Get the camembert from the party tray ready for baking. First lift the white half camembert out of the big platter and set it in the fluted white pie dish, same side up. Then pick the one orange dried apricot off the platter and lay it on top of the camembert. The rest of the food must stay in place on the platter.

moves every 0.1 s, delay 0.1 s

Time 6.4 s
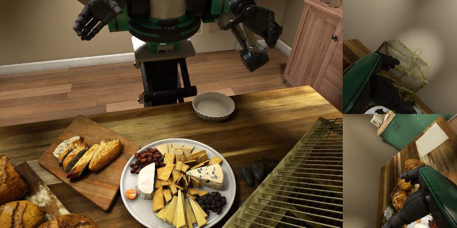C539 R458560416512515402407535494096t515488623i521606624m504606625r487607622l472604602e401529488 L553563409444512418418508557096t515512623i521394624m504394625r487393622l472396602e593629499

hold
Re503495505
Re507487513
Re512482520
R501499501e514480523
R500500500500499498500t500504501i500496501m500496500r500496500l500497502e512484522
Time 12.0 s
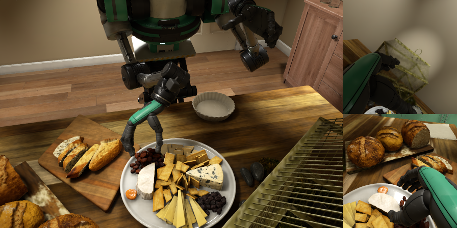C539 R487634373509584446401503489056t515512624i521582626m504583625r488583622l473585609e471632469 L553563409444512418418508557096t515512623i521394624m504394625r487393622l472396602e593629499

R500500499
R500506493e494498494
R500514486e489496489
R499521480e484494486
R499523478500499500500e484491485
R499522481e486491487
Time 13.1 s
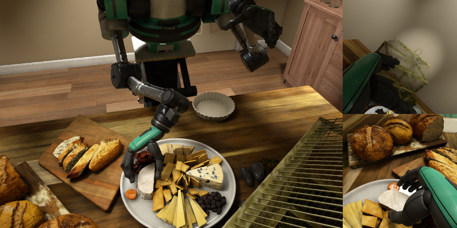C539 R487649362509584446401502488056t515512624i521582626m504583625r488583622l473585609e463627461 L553563409444512418418508557096t515512623i521394624m504394625r487393622l472396602e593629499

R501507498
hold
hold
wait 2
Rt500503500i500498500m500497500r500497500l500496500
Rt500505500i500495500m500495500r500495500l500494500
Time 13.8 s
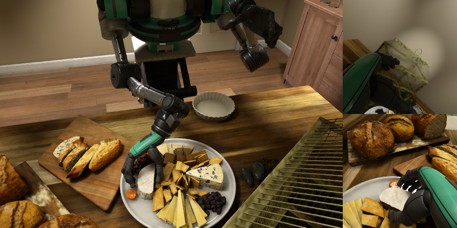C539 R487652361509584446401502488056t515512624i521582626m504583625r488583622l473584609e463627461 L553563409444512418418508557096t515512623i521394624m504394625r487393622l472396602e593629499

Rt500505500m500495500r500495500l500494500
Rt500504500i500495500m500495500r500495500l500494500
Rt500504500i500494500m500501500r500495500l500494500
Rt500499500m500501500r500495500l500494500
Ri500494500r500499500l500495500
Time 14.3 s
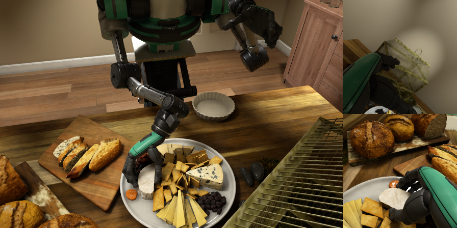C539 R487652361509584446401502488045t515517624i521574626m504579626r488576622l473574609e463627461 L553563409444512418418508557096t515512623i521394624m504394625r487393622l472396602e593629499

Rt500504500i500498500m500498500r500499500l500499500
Rt501513499i500496499m500496499r500499500
Rt501520497i500494498m500494499r500497499
R499499501i500492498
R499494501t501518496i500489498m500494499l500498500
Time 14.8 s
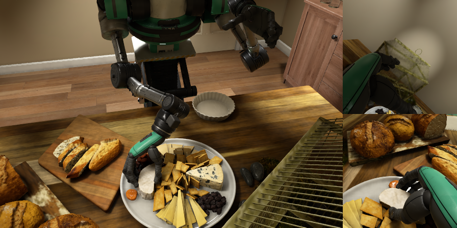C539 R487652361509584446401502488041t515519624i521573625m504577625r487575622l473572609e463627461 L553563409444512418418508557096t515512623i521394624m504394625r487393622l472396602e593629499

R499488500
R500479500
R500474500t500516497
R500470501
R500471500
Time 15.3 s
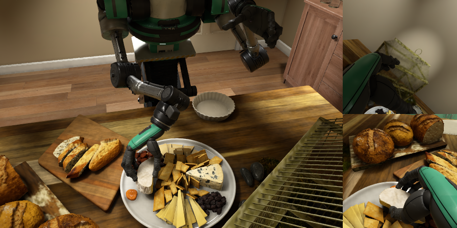C539 R487644361509584446401502488040t515520624i521572625m504576625r487575621l473570609e463625460 L553563409444512418418508557096t515512623i521394624m504394625r487393622l472396602e593629499

R500481500
hold
R500499501
hold
hold
R507494511500497500500
